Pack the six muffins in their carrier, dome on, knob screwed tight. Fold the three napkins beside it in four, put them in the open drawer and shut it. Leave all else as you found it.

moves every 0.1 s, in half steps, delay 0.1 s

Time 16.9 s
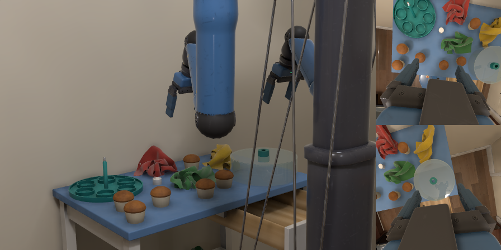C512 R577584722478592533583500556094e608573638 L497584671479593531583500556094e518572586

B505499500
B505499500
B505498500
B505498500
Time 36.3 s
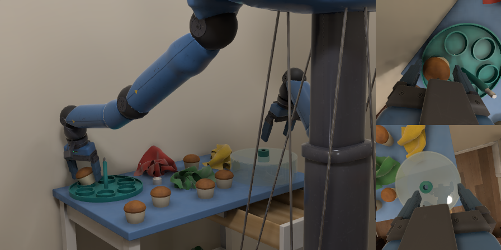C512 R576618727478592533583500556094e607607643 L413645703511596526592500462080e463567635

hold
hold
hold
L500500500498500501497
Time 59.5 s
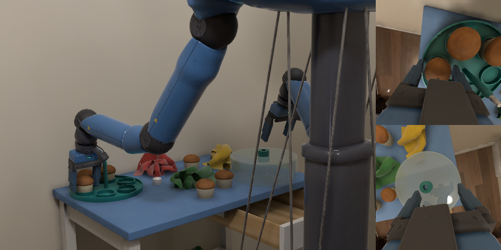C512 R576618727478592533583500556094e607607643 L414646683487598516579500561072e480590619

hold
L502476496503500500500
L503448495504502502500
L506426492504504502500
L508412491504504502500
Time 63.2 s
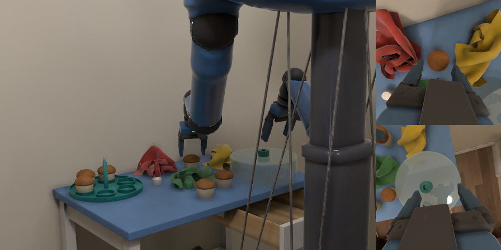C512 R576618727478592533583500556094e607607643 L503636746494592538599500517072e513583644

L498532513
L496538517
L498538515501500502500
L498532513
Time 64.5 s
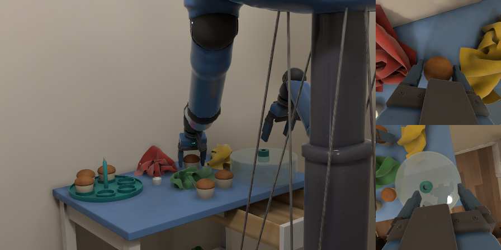C512 R576618727478592533583500556094e607607643 L502648751493592538598500517071e512577651

L500498500500502500497
hold
L500500500500500500497
hold
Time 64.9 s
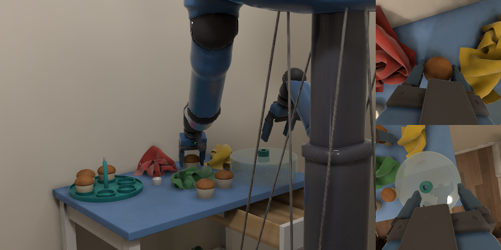C512 R576618727478592533583500556094e607607643 L502648751493592539599500517063e512577651

L500500500500500500497
hold
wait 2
L502476493500500500497
L502450487
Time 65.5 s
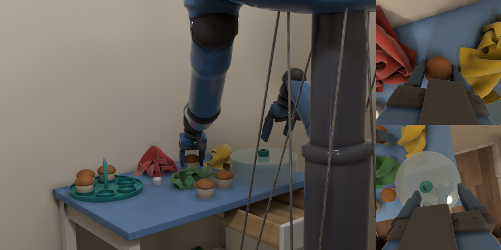C512 R576618727478592533583500556094e607607643 L502647751493592538599500517061e513578649

L497430479502498499500
L487424469502496499500
L461446455500488500497
L436476445500478500500
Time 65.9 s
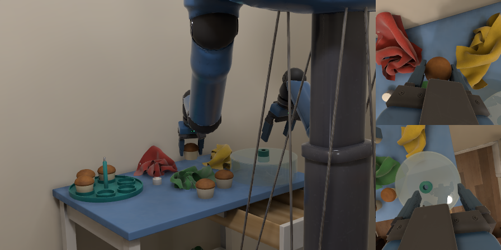C512 R576618727478592533583500556094e607607643 L500632745493592539598500519059e512585642

L423494442500476500500
L420500442497476500500
L422502441497476500497
L422502441500476500500
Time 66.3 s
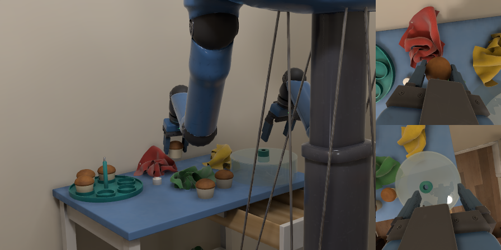C512 R576618727478592533583500556094e607607643 L483631732486592536593500537057e507591633

L422502441501478502500
L422500441500478500500
L423500439500476500500
L422504444498478501497
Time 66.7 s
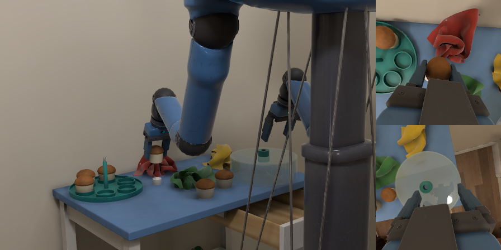C512 R576618727478592533583500556094e607607643 L468631721481592534586499550056e504595627

L420514451498484501500
L422524459500490500500
L439542473
L458552486
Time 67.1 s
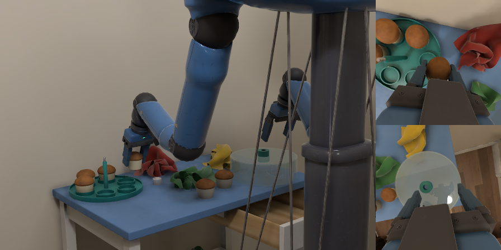C512 R576618727478592533583500556094e607607643 L450634710476592531579499561055e499596621

L479550494
L494538500
L500520500
L502504499
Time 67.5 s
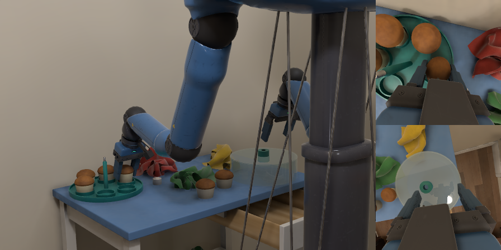C512 R576618727478592533583500556094e607607643 L444645708476592531579500561054e497597620

hold
hold
L500498500500500500517
hold
hold
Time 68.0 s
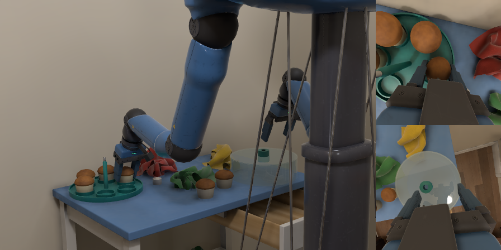C512 R576618727478592533583500556094e607607643 L445646708476592531579500561054e498597620

hold
hold
hold
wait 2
L506476492
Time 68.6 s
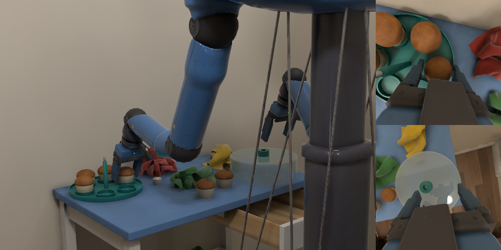C512 R576618727478592533583500556094e607607643 L445646708476592531579500561071e498597620

L514450483
L529434472
L544432465
L562452459496496498500
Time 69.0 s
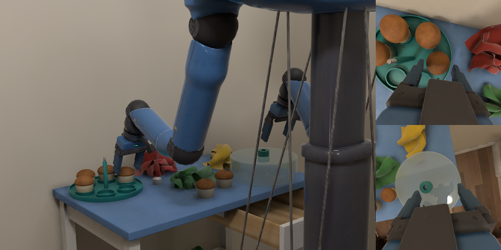C512 R576618727478592533583500556094e607607643 L448636704476592531579500561071e500598617

L581480456495494497500
L591496455496494495500
L592502454495494494500
L591504455493496495500
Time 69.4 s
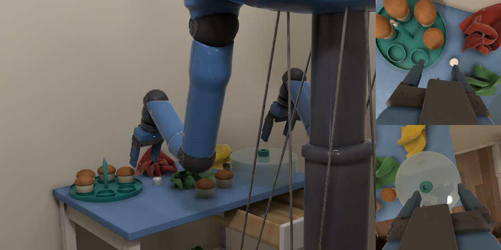C512 R576618727478592533583500556094e607607643 L467630694477593528577499564071e509603606

L591504455495496497500
L592504454496494495500
L592504454495494494500
L594504455493496495500
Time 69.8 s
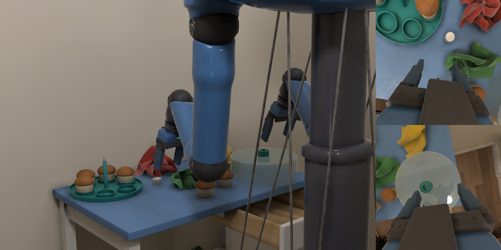C512 R576618727478592533583500556094e607607643 L485630685479595524574500567071e514605599

L591506458495496497500
L586518459496494495500
L578532464496496495500
L553554478496498495500
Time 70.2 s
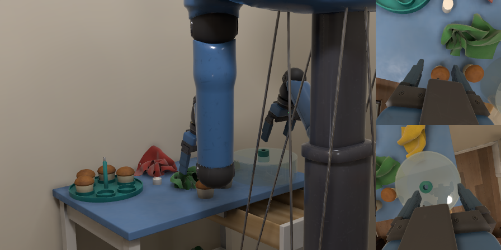C512 R576618727478592533583500556094e607607643 L507633674480596520571500570071e518607588

L523570493
L507564499
L503544503500500500500
L501522502
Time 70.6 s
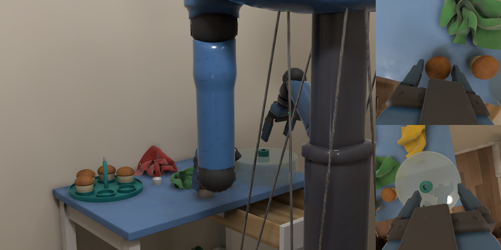C512 R576618727478592533583500556094e607607643 L512646673482597518571500571071e518607584

hold
L502500499
hold
L500500500500500500497
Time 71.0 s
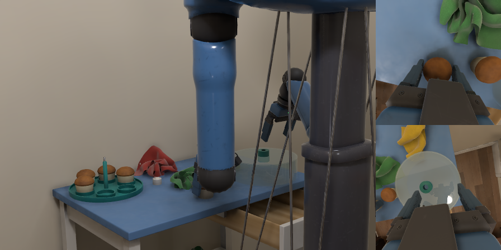C512 R576618727478592533583500556094e607607643 L512648673482597518571500570071e518607584

L500500500500500500496
hold
hold
hold
L500498500500500500497
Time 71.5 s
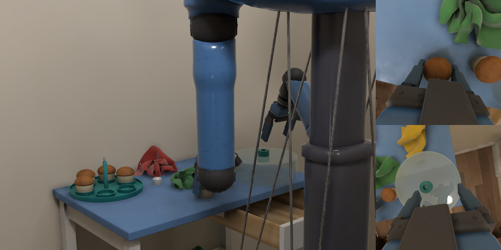C512 R576618727478592533583500556094e607607643 L512648673482597518571500570067e518607584

hold
L498500501500500500497
hold
hold
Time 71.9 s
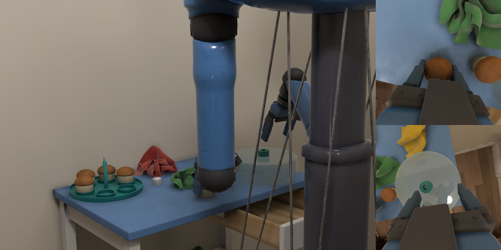C512 R576618727478592533583500556094e607607643 L512648673482597518571500570062e518607584

hold
L499500498500500500497
hold
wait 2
L496476498500498500497
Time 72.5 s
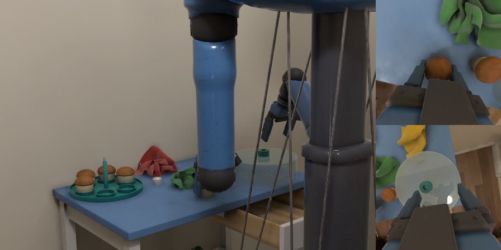C512 R576618727478592533583500556094e607607643 L512648673482597518571500570060e518607584

L487452498500492500496
L475440498500486500508
L458440497500482500508
L435460498500474500500
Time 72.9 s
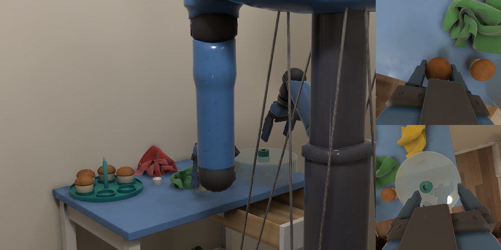C512 R576618727478592533583500556094e607607643 L508638672480597517565500576058e518607587

L418484497500470500508
L410496497500468500500
L408500498500466500500
L408500498500466503500
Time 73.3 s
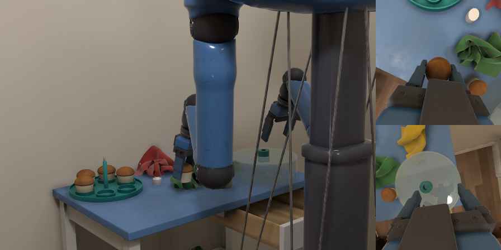C512 R576618727478592533583500556094e607607643 L490634672478597512546499589057e516606592

L410500497500468503500
L410500497500468500508
L408500498500466500500
L408498498501466502500
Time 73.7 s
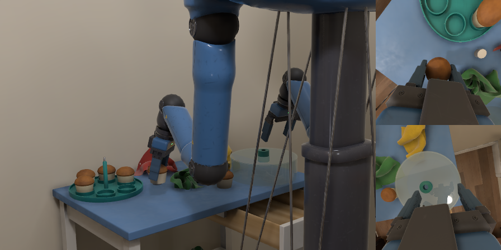C512 R576618727478592533583500556094e607607643 L469634671476597506522500597056e511605599

L410498497500468503500
L410498497498468501500
L411500498500468500500
L413504510501476502500
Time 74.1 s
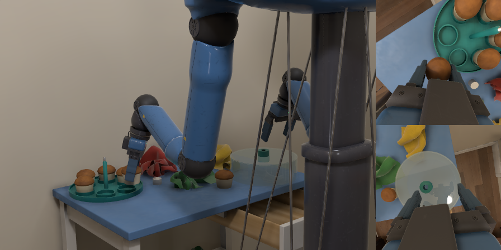C512 R576618727478592533583500556094e607607643 L451634670475597500500500600056e505603605

L418512518501486502500
L438530520
L462544517501498502500
L484544512
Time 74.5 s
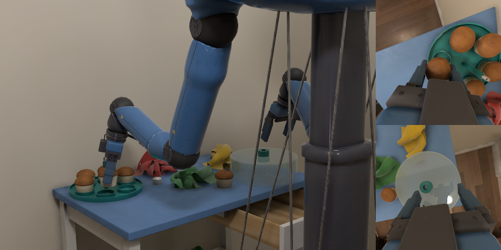C512 R576618727478592533583500556094e607607643 L433640674475597497487500599056e495599613

L497536505
L503520503
hold
hold
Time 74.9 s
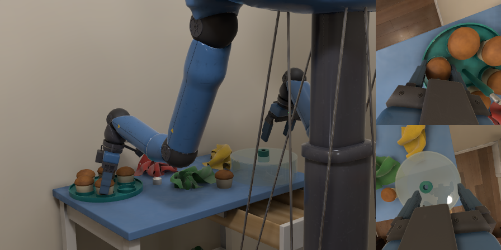C512 R576618727478592533583500556094e607607643 L432646675474597497487499599056e495599613

L500500500
L500500500499500498516
hold
hold
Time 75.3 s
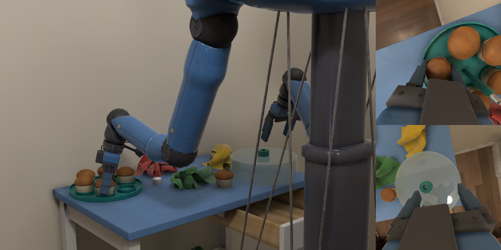C512 R576618727478592533583500556094e607607643 L432646675475597497487500599056e495598614

hold
hold
hold
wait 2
L507474499500504503500
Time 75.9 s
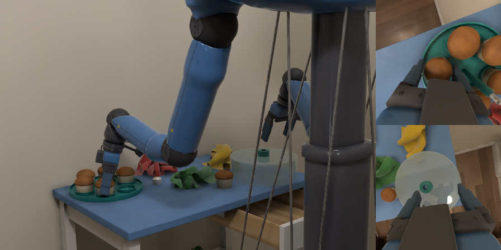C512 R576618727478592533583500556094e607607643 L432646675475597497487500599072e495598614

L517448498500508503500
L528428499500510500500
L538424498500514500500
L545444503498524501500
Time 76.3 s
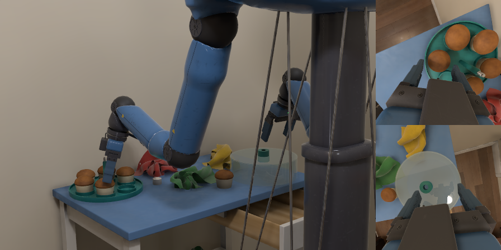C512 R576618727478592533583500556094e607607643 L438632675473596499495499600072e497599613

L548470506498532501500
L553488509500536500500
L559498510500536500500
L560498511500536500500
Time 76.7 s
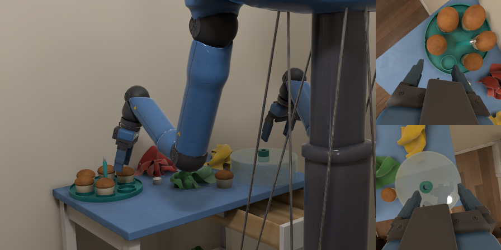C512 R576618727478592533583500556094e607607643 L449628677473596506521500598072e503602609

L561498513501536502500
L563500511501536502500
L562498510500534500500
L560498511500534500500
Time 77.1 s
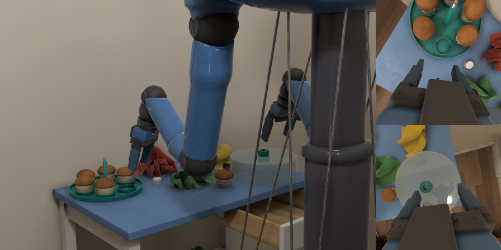C512 R576618727478592533583500556094e607607643 L463627679475596514547500588072e508604605

L563500511500536500500
L563500511500536500500
L562498510502536499500
L562498510502536499500
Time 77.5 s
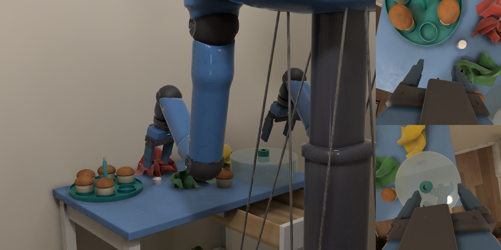C512 R576618727478592533583500556094e607607643 L477627682480596520570500572072e512605601

L563498511501536502500
L563500511501536502500
L563500511500536500500
L569500512500536500500
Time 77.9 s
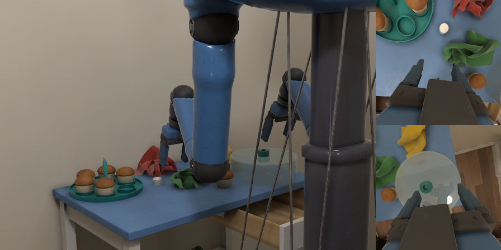C512 R576618727478592533583500556094e607607643 L491627684485595526587500549072e515605599

L577502515499534498500
L587506517499534498500
L592508521497536500500
L596508522496536498500
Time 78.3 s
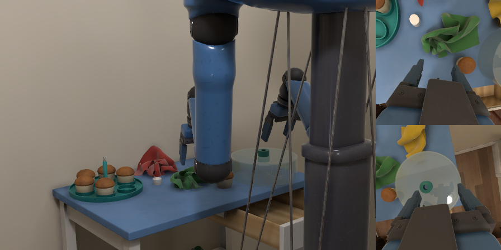C512 R576618727478592533583500556094e607607643 L510628688492596528597501524072e517605599

L593510522497534497500
L579526524499530498500
L561546524499524498500
L535562522499514498500
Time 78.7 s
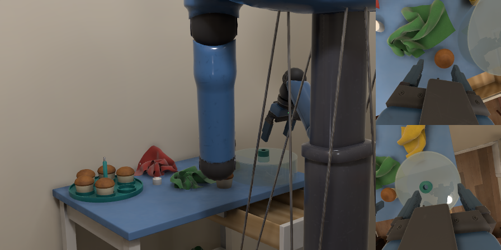C512 R576618727478592533583500556094e607607643 L526633693499596527600500503072e520605602

L511568522
L502560517
L499542511
L498522504
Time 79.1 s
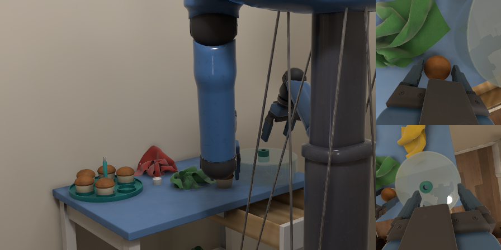C512 R576618727478592533583500556094e607607643 L529647697500597526600500499072e520604604

L498506501
hold
hold
L500498500500500500497
hold
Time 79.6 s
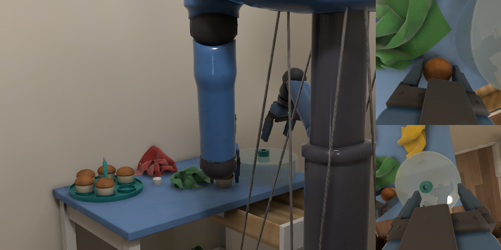C512 R576618727478592533583500556094e607607643 L529648697500596526600500499072e520604604

L500500500500500500496
L500500500500500500497
hold
L499500498500500500497
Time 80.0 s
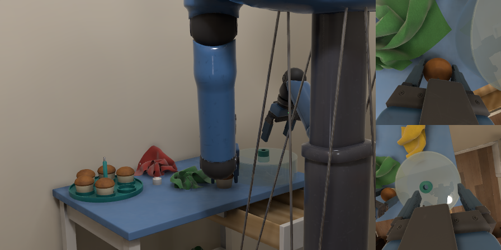C512 R576618727478592533583500556094e607607643 L529648697500596526600500499066e520604604

hold
L500500500500500500497
hold
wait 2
L500500500500500500497
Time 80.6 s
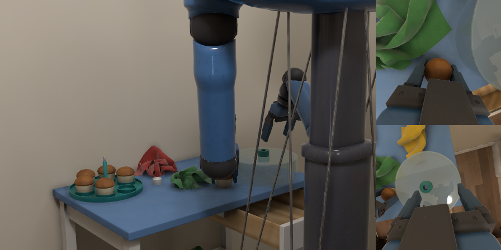C512 R576618727478592533583500556094e607607643 L529648697500596526600500499061e520604604

L500500500500500500496
L500500500500500500508
L500500500500500500508
hold
L500500500500500500508
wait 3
L496474498500502500500
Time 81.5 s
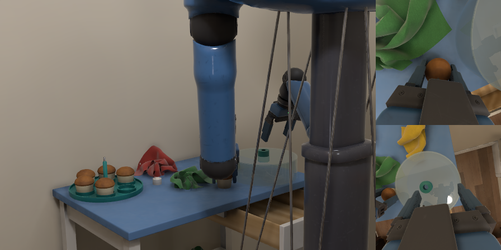C512 R576618727478592533583500556094e607607643 L529648697500596526600500499057e520604604

L492448497500504500508
L479432494500506500500
L462428490498508501500
L439450484498510501500
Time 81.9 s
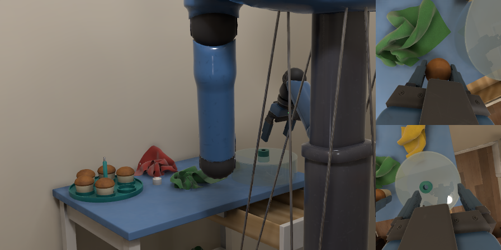C512 R576618727478592533583500556094e607607643 L524634696501596526600500495057e519604605

L418478482500514500500
L409494481500516500508
L408500479500514503500
L408500479500514503500
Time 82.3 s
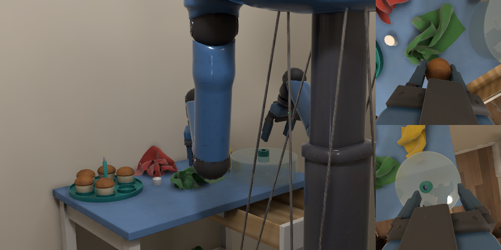C512 R576618727478592533583500556094e607607643 L505632692504596526599500483056e515605603

L408500479500516500500
L409500481500516500500
L411500480498514501500
L409500478498514501500
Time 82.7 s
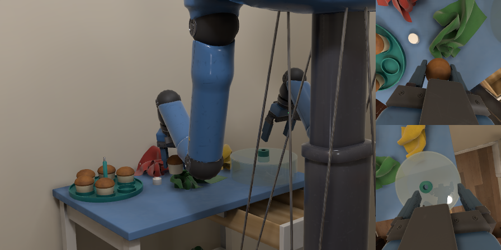C512 R576618727478592533583500556094e607607643 L487632688507596525596500473056e511604603

L406500481501514502500
L407502488501512502500
L410506497498510501500
L410510509
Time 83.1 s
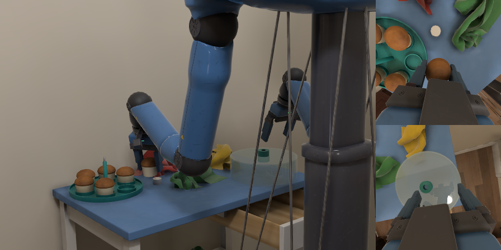C512 R576618727478592533583500556094e607607643 L464633684510597524593500462056e501602608

L414518520
L436536518501500502500
L462552512
L483550504
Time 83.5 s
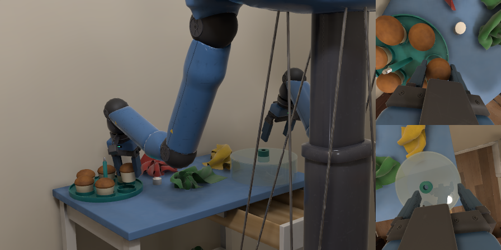C512 R576618727478592533583500556094e607607643 L450641688510596524592500462056e494598613

L496538501
L500520500
hold
L500500500
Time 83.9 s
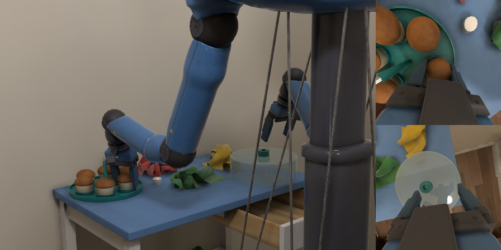C512 R576618727478592533583500556094e607607643 L449646688510596524592501462056e494598613

hold
L502500499500500500516
hold
hold
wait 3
